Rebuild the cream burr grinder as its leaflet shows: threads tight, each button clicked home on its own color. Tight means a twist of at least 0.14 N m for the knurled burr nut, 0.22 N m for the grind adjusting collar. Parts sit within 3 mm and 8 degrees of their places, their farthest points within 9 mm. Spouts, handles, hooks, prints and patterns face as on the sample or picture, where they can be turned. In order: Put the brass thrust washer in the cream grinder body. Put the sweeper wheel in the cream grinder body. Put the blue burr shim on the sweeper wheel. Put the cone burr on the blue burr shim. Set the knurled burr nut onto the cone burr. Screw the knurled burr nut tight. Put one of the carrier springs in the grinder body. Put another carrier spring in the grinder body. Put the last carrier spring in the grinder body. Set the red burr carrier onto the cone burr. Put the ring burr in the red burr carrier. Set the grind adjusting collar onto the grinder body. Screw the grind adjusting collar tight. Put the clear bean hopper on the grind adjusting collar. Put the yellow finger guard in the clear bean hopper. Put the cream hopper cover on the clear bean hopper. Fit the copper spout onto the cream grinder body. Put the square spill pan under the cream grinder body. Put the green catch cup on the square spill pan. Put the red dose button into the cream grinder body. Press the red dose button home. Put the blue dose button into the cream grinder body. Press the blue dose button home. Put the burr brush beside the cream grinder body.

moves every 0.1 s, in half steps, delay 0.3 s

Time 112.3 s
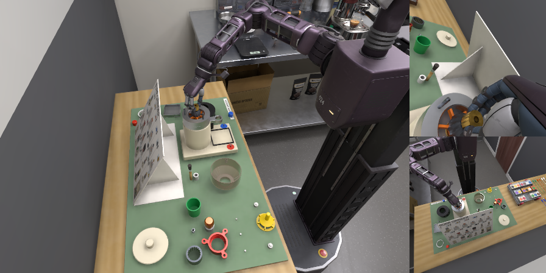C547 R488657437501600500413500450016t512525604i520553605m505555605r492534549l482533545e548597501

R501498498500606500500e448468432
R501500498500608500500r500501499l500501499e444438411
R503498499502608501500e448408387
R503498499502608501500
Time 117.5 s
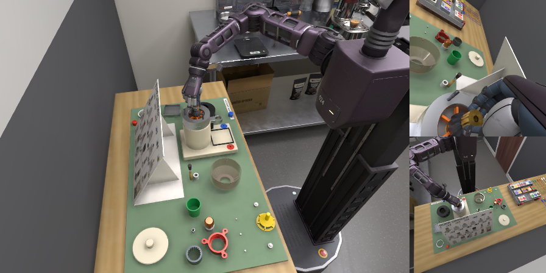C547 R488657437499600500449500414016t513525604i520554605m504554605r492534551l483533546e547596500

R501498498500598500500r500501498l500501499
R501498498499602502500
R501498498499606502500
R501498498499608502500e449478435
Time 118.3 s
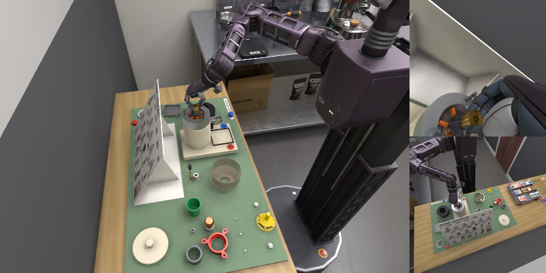C547 R488657437500600500404500528016t513525604i520554605m504554605r492534548l482534543e537591487

R503496499499604502500e479444380
R503496499500574500500e489470419
R501496498500534500500
hold
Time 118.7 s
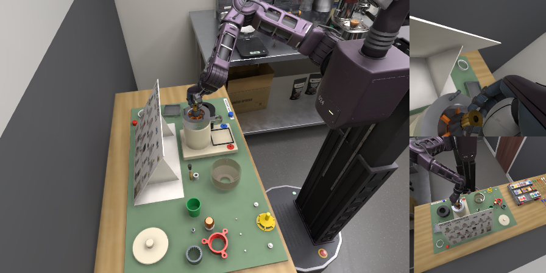C547 R488657437500600500447500585015t513525604i521553605m504554605r491535547l482535542e530577464

hold
R503496499502496501500t503520493i497490496m500490496r500501500e502492494
R503496497502486501500t501509498i499496499m500496499e505486498
R503496499500452500500t500499500i500501500m500501500r500499500
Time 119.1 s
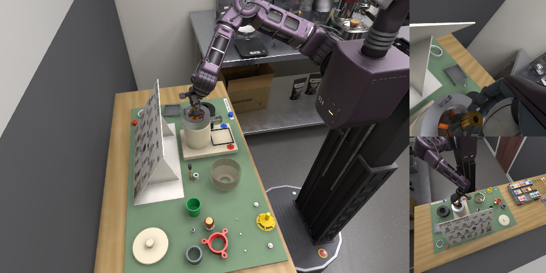C547 R488657437500600500469500595015t512525604i521553605m504553605r491535547l482535542e530576459

R503498499500416500500t500497500i501502500m500503500r500499500e521480548
R503498499501396498500t500496500i500504500m500504500e526500583
R503500497501390498500t500495500i500506500m501506500r500500501l500499503e530538619
R503500499500390500500t500496500i499505500m501504500r500499505l500499502e536572639
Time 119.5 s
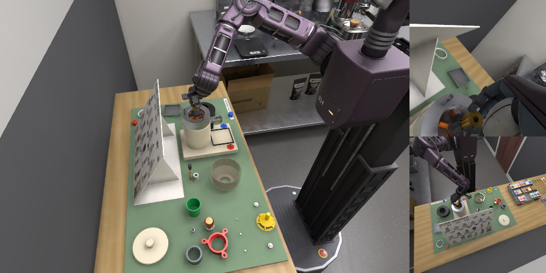C547 R488657437500600500449500586019t512523605i521554606m504555606r491535547l482535542e532572463

R503500499500392500500t500498500r500499504l501498505e546586633
R503500499500390500500l500499502e553590616
R503500499500392500500r500501503l501498503
R502498501500400500500r500501503l500499502
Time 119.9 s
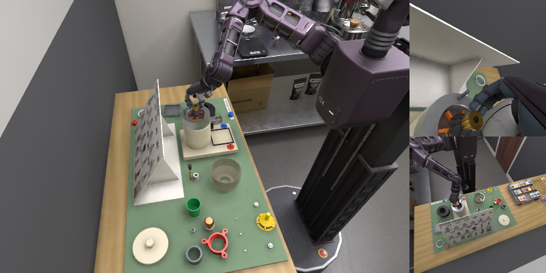C547 R488657437500600500404500528029t512518605i520560605m505560606r492534550l482534545e539583487

R503500499498408499500
R501500498498414499500r500500502l500500501e514512517
R498500499500418500500l500500501e504530510
R500500500500422500500
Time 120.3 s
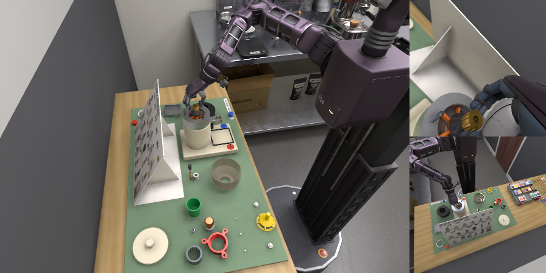C547 R489657437500600501409501458030t512518605i520560605m505560606r492535553l482532548e547590499

R503500499500416500500r500499501l500500501
R503498497500406500500
R502498494500398500500
R502498494498392499500
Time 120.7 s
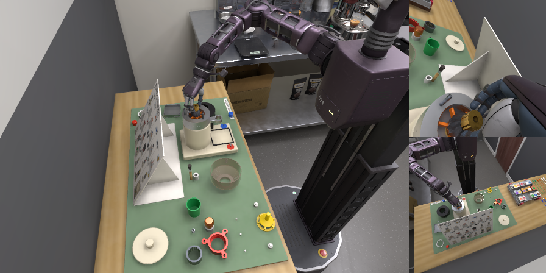C547 R488657437500600501446501416030t512518605i520560605m505560606r492534555l482532549e546596499

R502498494498410499500
R503498497497448501500
hold
R504498502502498501500
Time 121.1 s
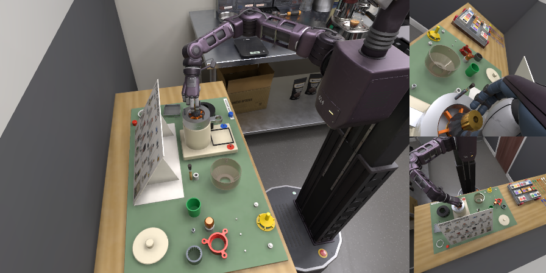C547 R488657437500600500518500402030t512518605i520560605m505560606r492534556l482532550e538603490

hold
hold
Rt500506500i500495500m500494500
R503498499500502500500
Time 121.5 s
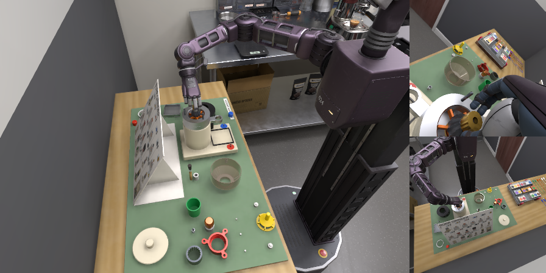C547 R488657437500600500526500403030t512518605i520560605m505560606r492534556l482532550e537603489

R503498499t500506500i500494500m500494500
R503498499500504500500t501500500i500494500m500494500
R503500497500504500500i500494500m500499500
R503500499502508501500t501507498i499498499m500497498
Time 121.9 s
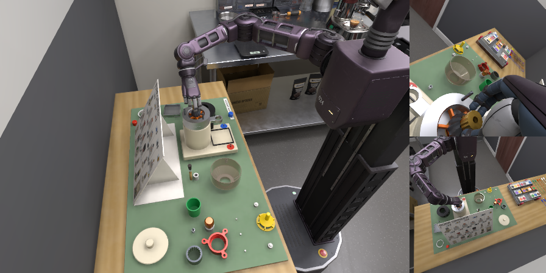C547 R488657437500600500525500403021t512522605i520556605m505555606r492534556l482532550e537603489

R502500501501516503500t502518495i499495498m500494497r500500498l501501499
R502498501499530502500t502521493i499494497m500492496l501501498e517490522
R503498499500558500500t502519495m500492497r500500497
R503498499500586500500t502517495i498492497l501500498
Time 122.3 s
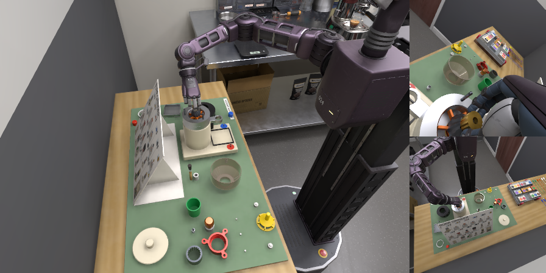C547 R488657437500600500521500402019t512522605i520553606m505554605r492533556l482532550e538603491

R503498499499596502500t503518494i498491497m500491496r500500498l500500498e542472544
R503498499499592502500t503519494i498490497m500490496r500500498l500500498
R501498498500588500500t503522492i498488496m499489495r500500498l500500498
R503498497498584499500t503523492m499488495r500500498e513484510
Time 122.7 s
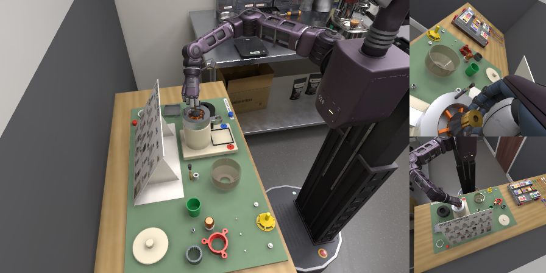C547 R488657437500600501477501403017t512524604i520554605m505554605r492533553l483533547e545599498

R503498497500584500500t503523491r500500498l500500498
R501498498500590500500r500500498
R501498498499598502500r500501498l500501498
R501498498499604502500
